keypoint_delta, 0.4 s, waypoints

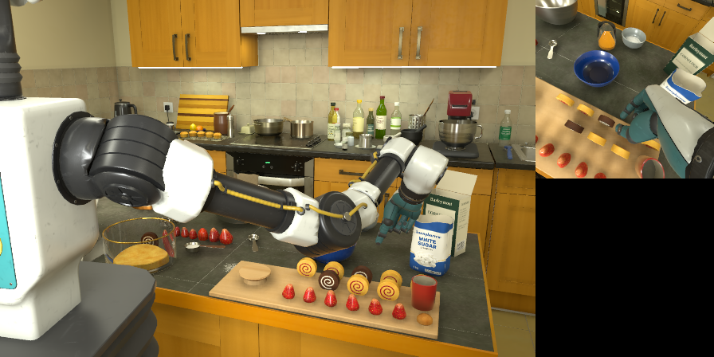R 262 419 1027, -42 90 -8, 27 21 94, 4, tips 15 33 125, 15 60 126, 6 44 74, -10 40 66, -21 39 60. Base. Camera 557, 0 25 97, 100 1 0

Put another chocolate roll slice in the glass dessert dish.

R496497500501502504498500495t500501499i500499499m500500501r500500500l501500499
